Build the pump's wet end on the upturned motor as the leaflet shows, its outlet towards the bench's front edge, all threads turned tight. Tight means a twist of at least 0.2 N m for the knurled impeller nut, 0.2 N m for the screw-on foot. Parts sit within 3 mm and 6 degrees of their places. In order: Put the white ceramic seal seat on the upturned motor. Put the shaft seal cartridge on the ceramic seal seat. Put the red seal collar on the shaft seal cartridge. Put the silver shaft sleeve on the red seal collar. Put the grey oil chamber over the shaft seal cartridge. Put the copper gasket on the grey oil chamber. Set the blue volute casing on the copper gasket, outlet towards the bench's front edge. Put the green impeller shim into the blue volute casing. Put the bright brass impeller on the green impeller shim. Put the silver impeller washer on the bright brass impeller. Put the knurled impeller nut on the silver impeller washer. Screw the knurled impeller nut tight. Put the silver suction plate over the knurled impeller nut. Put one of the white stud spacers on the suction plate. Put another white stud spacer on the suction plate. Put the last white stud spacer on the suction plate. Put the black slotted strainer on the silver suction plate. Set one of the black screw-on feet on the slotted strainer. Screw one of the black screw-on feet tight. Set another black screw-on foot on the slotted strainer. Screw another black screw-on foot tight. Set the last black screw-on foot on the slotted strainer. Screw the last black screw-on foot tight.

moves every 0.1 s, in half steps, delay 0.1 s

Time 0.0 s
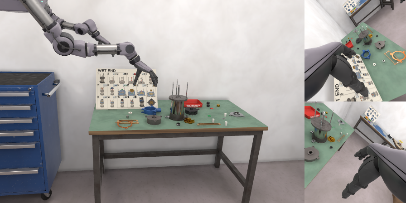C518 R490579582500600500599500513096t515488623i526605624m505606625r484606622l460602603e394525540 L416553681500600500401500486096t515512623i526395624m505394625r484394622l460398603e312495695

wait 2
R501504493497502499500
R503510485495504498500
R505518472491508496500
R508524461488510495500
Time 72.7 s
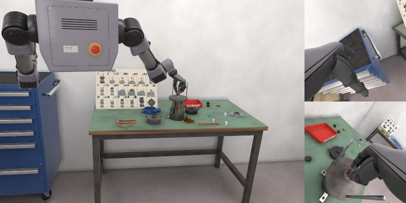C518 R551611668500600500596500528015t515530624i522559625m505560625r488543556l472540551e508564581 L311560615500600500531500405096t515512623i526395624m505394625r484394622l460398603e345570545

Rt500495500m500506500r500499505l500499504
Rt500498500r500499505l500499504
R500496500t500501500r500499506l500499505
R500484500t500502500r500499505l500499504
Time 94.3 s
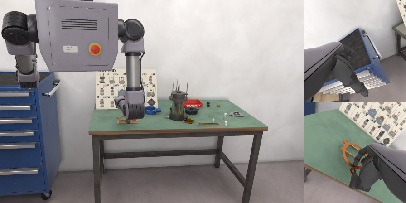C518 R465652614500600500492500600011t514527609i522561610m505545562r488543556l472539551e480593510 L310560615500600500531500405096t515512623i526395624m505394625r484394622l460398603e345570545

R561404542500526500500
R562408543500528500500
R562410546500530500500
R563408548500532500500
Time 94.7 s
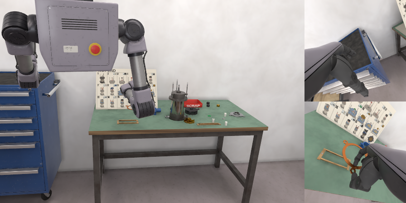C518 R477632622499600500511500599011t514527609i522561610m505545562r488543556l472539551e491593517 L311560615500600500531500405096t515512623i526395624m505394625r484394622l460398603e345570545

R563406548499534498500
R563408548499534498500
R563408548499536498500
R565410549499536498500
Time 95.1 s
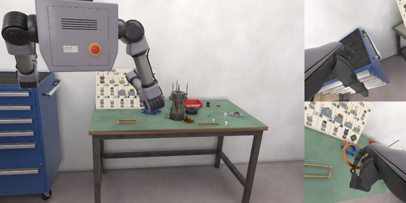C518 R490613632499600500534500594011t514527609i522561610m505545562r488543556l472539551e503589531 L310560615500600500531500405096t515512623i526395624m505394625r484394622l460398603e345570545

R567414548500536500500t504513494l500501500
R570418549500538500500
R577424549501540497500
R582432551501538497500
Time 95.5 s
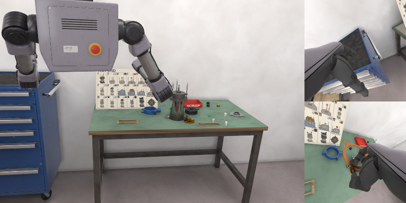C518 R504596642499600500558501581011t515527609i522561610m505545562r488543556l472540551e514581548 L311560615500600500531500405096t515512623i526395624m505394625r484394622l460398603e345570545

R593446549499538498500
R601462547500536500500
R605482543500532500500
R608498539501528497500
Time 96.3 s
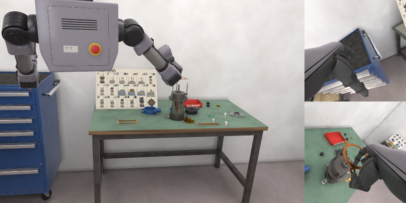C518 R542588658499600500586501552011t515527609i522561610m505545562r488543556l472540551e526563566 L311560615500600500531500405096t515512623i526395624m505394625r484394622l460398603e345570545

hold
R497502499
hold
hold
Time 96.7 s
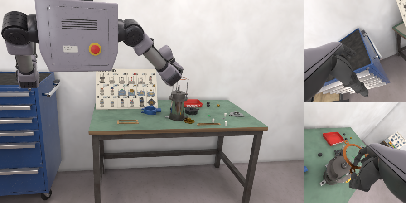C518 R542588658500600500586500552011t515527609i522561610m505545562r488543556l472540551e526563566 L310560615500600500531500405096t515512623i526395624m505394625r484394622l460398603e345570545

R500516500504498503500
R499528498506496503500
R499530498
R499524498
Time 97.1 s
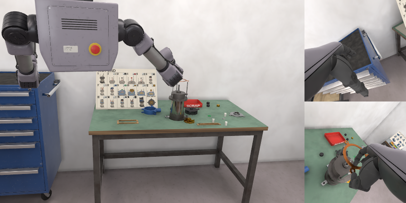C518 R542592658498600502585500553011t516527609i522561610m505545562r488543556l472540551e527563564 L311560615500600500531500405096t515512623i526395624m505394625r484394622l460398603e345570545

R498526501
R500532500
R500540500
R500546500
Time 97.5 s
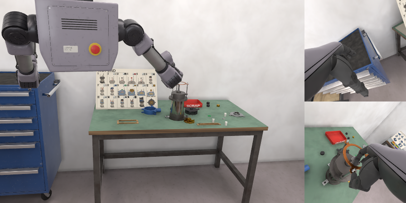C518 R542598658498600503585500553011t516527609i522561610m505545562r488543556l472540551e526566563 L311560615500600500531500405096t515512623i526395624m505394625r484394622l460398603e345570545

R500542500
R500530500
R500516500
R500506500
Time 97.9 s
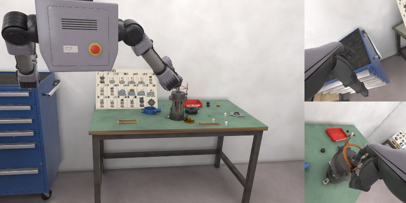C518 R542606658498600502585500553011t516527609i522561611m505545562r488543556l472540551e523569562 L311560615500600500531500405096t515512623i526395624m505394625r484394622l460398603e345570545

hold
hold
Rt501510496i499491496
Rt501503499i500497499
Rt500499500i500501500
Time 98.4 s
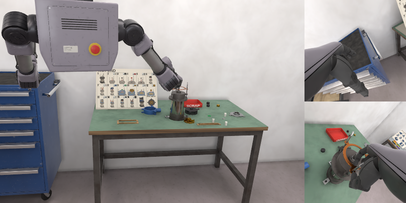C518 R542606658498600503585500553011t515527609i522561611m505545562r488543556l472540551e523569561 L310560615500600500531500405096t515512623i526395624m505394625r484394622l460398603e345570545

hold
Rt500498500i500501500
Rt500498500i500502500
Rt500497500i500504499
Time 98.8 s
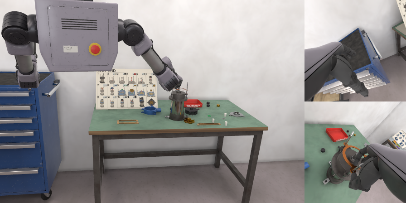C518 R542606658498600503585500553013t515526609i522562611m505545562r488543556l472540551e523569561 L310560615500600500531500405096t515512623i526395624m505394625r484394622l460398603e345570545

Ri500505499
Rt500499500i500505499
R503500501498500501500t500501500i500505500
R504496503
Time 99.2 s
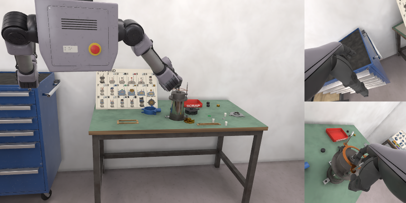C518 R541606658499600503585500553017t515523609i522564609m505545562r488543556l472540551e523569561 L310560615500600500531500405096t515512623i526395624m505394625r484394622l460398603e345570545

R504484503i500505501
R502466504i500505502
R502444504497500499500
R500430500t500501500i500499500m500499505r500498504l500498504
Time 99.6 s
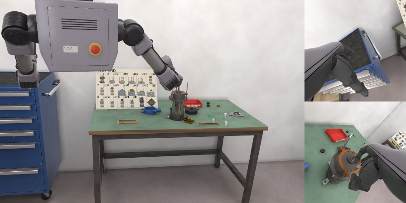C518 R542603658499600503585500553018t515524609i523569610m505545562r488543556l472540551e524568562 L311560615500600500531500405096t515512623i526395624m505394625r484394622l460398603e345570545

R500432500497500499500i500498499m500498507r500499505l500499504
R500446500497500499500m500499509r500499505l500499504
R498468501497500499500t500501500m500500506r500499506l500499505
R498488501m500500505r500499505
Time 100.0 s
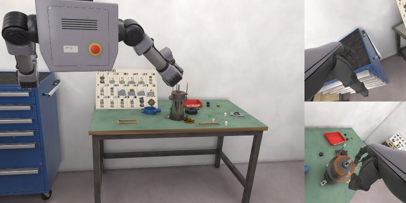C518 R542590658500600501585500553016t516525609i523568610m505543569r488541561l473539555e527563565 L311560615500600500531500405096t515512623i526395624m505394625r484394622l460398603e345570545

Rl500499503
Rl500500502
Rr500500501 B500499500
B501493503
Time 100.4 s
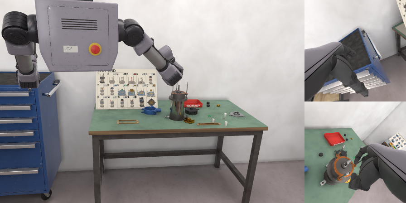C518 R542588658500600500585500553015t516526609i523568610m505543574r489540565l473538559e526563566 L311560615500600500531500405096t515512623i526395624m505394625r484394622l460398603e345570545

B502482509
R503498501 B503469517
B505457523
B506447528
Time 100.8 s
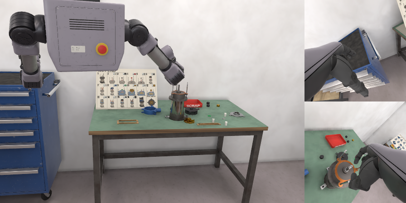C518 R544588665500600500583500556015t516526609i523568610m505543574r489540566l473538560e531563570 L314560615500600500534500406096t515512623i526395624m505394625r484394622l460398603e350570546

B507440532
B508435534
B509433535
B509434535
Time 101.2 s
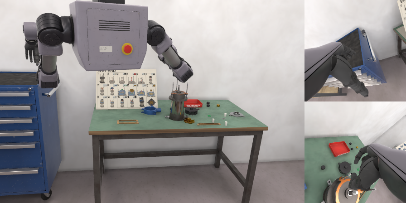C518 R551588687500600500578500563015t516526609i523568610m505543574r489540566l473538560e545563590 L327560615500600500543500410096t515512623i526395624m505394625r484394622l460398603e368570549

B508437534
B507443530
B506451526
B504463520
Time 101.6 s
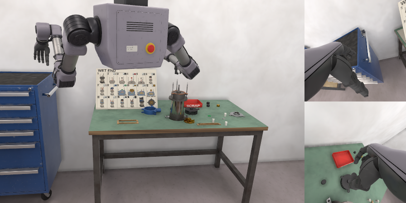C518 R556588709500600500571500570015t516526609i523568610m505543574r489540566l473538560e559563613 L340560617500600500551500414096t515512623i526395624m505394625r484394622l460398603e386570555

B503475514
B501488507
hold
hold
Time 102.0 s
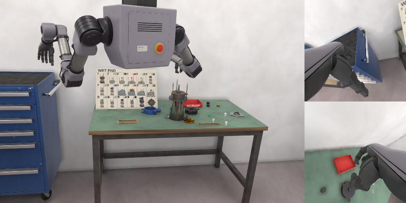C518 R557588718500600500569500572015t516526609i523568610m505543574r489540566l473538560e565563624 L344560618500600500554500416096t515512623i526395624m505394625r484394622l460398603e395570559

hold
hold
hold
hold
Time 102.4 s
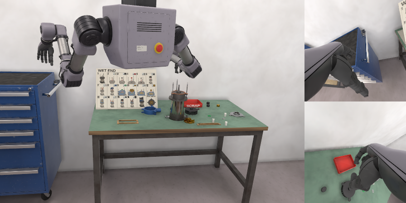C518 R557588717500600500569500572015t516526609i523568610m505543574r489540566l473538560e565563623 L343560618500600500554500416096t515512623i526395624m505394625r484394622l460398603e394570559

hold
Rt500497503i500505502m500501503
Rt499482513i502523506m500509520r500500510l500499504
Rt499461513i504544504m500540538r499519537l500505525
Rt500445498i505550497m500575532r495563546l493537544
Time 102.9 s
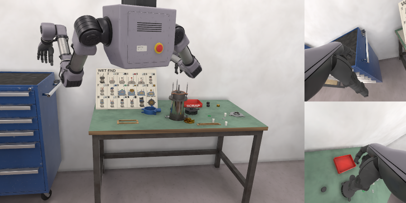C518 R557588717500600500569500572033t515516618i524582615m505547587r489540572l473537562e565563623 L343560618500600500554500416096t515512623i526395624m505394625r484394622l460398603e394570559

Rt501454486i504540489m500575513r492589524l484579525
Rt501473485i502523489l483581496
Ri501510493m500522492r496537487
Rm500510494r499512493
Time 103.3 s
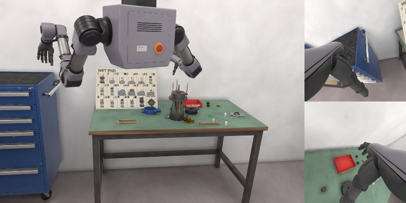C518 R557588717500600500569500572096t516469614i529630606m505626610r482626607l457616592e565563623 L343560618500600500554500416096t515512623i526395624m505394625r484394622l460398603e394570559

Rl499505494
R490508494t500506506i500497504m500496504r500497503l501497504
R467528481500504500500t500509508i499493507m500491508r501492507l502494508
R443548470500506500500t499509507i499490509m500488510r501489509l502491511
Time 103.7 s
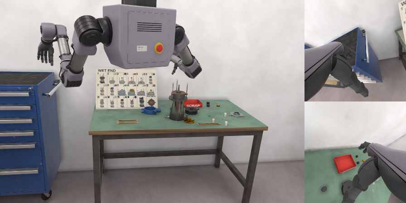C518 R555589717500600500569500572096t516466611i529631606m505630608r481631604l456623585e565563623 L344560618500600500554500416096t515512623i526395624m505394625r484394622l460398603e394570559

R428564464500508500500t500508504i499489509m500489509r501489509l502490510
R424572462500510500500i499489508m500490507r501489508l501494506
R426574461500512500500i499493504m500495503r501495504l501495504
R426576461500512500500i499494503m500496502r500496503l501497503
